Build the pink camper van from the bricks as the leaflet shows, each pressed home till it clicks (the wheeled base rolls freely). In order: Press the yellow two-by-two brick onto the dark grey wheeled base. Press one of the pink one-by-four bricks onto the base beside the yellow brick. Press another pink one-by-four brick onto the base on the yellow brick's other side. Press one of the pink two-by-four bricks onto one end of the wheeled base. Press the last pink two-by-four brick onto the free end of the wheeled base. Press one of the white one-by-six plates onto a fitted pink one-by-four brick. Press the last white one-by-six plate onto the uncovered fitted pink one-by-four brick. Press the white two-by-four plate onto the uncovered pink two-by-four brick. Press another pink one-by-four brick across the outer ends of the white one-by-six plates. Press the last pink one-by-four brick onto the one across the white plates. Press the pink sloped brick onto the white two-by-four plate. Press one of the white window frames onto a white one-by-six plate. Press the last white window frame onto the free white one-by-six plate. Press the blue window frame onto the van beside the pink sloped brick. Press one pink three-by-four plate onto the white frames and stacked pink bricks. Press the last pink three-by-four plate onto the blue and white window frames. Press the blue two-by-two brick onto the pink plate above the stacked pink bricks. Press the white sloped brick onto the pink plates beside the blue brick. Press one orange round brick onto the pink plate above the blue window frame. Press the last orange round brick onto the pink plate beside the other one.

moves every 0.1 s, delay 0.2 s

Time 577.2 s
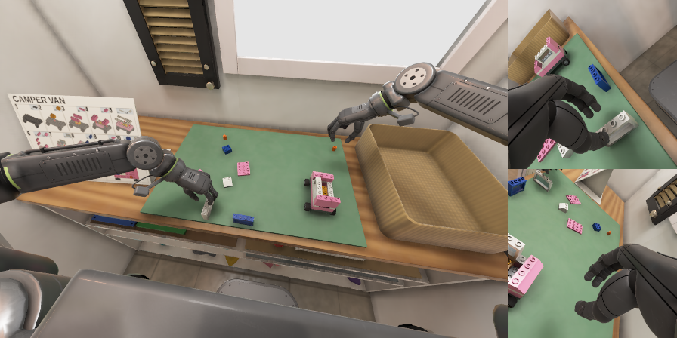C551 R568587353500600500405500532028t513519604i520559605m505559605r492534556l482533550e612539277 L462611313500600500401500513027t512480604i520440606m505441606r492466556l482467550e380551279 E508551

L500518499t501497500i500504500m500504500e503503505
L500515499500500500500i499502499m500502499
L500511499t501492499i499505499m500504499r500500499l500500499
L500506499t500496500i500505500m500505500r500501500l500499500
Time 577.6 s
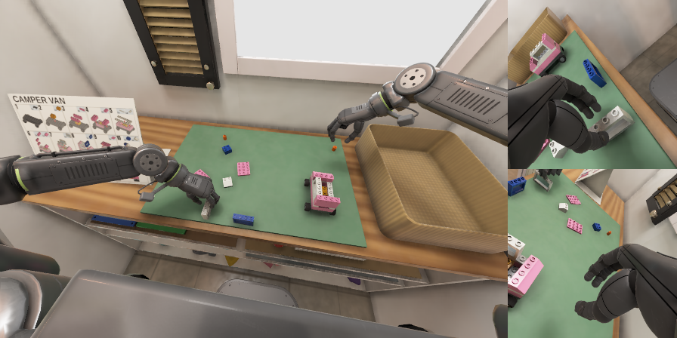C551 R568587353500600500405500532028t513519604i520559605m505559605r492534556l482533550e612539277 L463618313501600500401501513024t512479604i520442606m505442606r492466556l482467550e380552280 E508551

Lt500496500i500503500
Lt500498500i500504500m500505500l500500501
Lt500497500i500505500m500506500
L500500499t500501500m500500499r500499500
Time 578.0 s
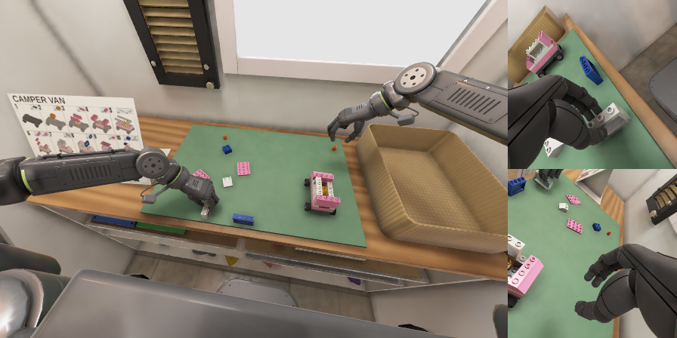C551 R568587353500600500405500532028t513519604i520559605m505559605r492534556l482533550e612539277 L463620313501600500401501513015t513474604i520446605m505447606r492467556l482467550e381553281 E508551

Lt500499500i500501500m500501499
Lt500492498i499501499m500504498r500499499l501500499
Lt501484495i499504498m499507497r500500497l501500498
Lt502481493i499507497m499509496
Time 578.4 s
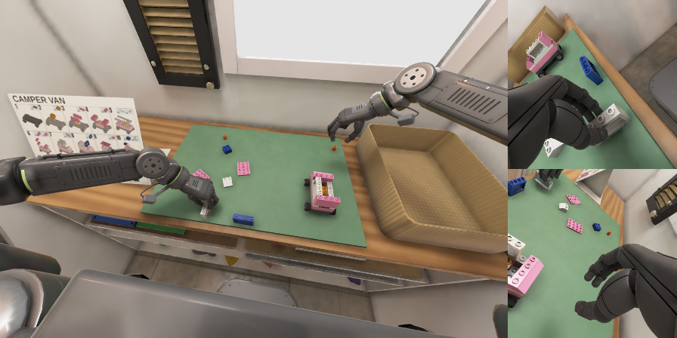C551 R568587353500600500405500532028t513519604i520559605m505559605r492534556l482533550e612539277 L463620313501600500401501513014t513475605i520449605m505449605r492466556l482467551e381553281 E508551

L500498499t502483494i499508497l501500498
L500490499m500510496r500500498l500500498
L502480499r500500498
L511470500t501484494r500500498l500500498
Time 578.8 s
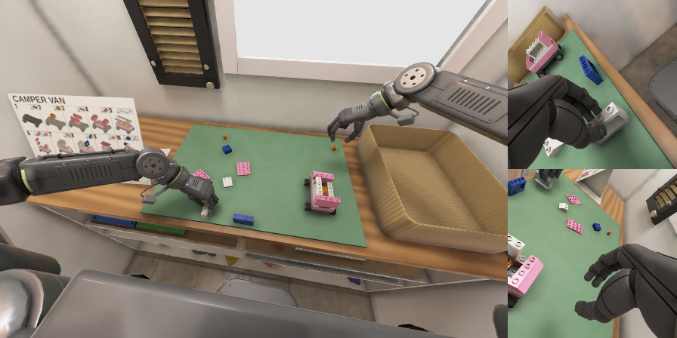C551 R568587353500600500405500532028t513519604i520559605m505559605r492534556l482533550e612539277 L463620313501600500401501513011t513472604i520449605m505449605r492466553l483467548e381553281 E508551

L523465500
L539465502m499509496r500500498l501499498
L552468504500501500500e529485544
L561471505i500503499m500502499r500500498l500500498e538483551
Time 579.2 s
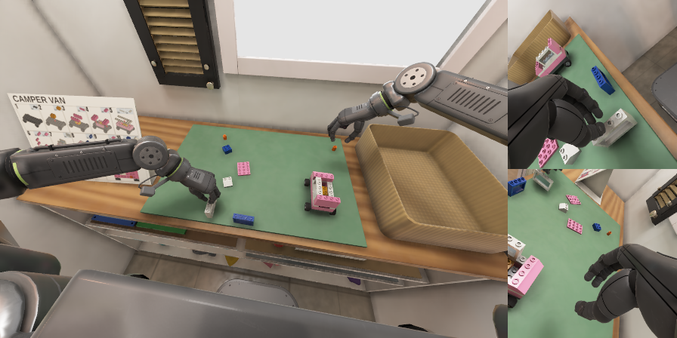C551 R568587353500600500405500532028t513519604i520559605m505559605r492534556l482533550e612539278 L467610314500600500401500513000t514463601i519454603m505456602r492466551l482467546e381551282 E508551

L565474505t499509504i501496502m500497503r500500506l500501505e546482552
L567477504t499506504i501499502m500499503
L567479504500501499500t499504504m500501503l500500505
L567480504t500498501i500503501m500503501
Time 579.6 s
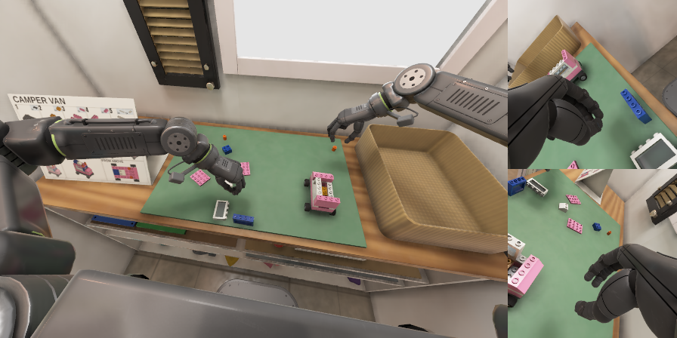C551 R568587353500600500405500532028t513519604i520559605m505559605r492534556l482533550e612539277 L488600316500600500401500514000t513465602i520452604m505455604r492467552l483467547e393546298 E508551

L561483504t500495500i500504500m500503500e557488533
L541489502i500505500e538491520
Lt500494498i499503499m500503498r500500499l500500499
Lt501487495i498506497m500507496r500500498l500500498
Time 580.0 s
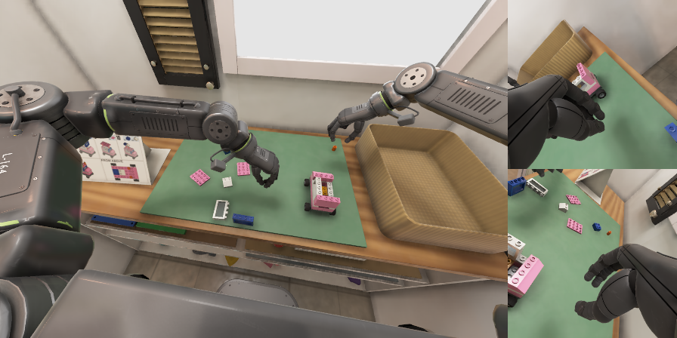C551 R568587353500600500405500532028t513519604i520559605m505559605r492534556l482533550e612539277 L509594317500600500401500515000t513465605i520455606m505457606r492466556l482467550e412541312 E508551

Lr500500497
Lt500496499i500501500m500503499l501500498
Li500501500r500500498l501500498
R498500498500501500500 L499499500t500497499i500501500m499502499
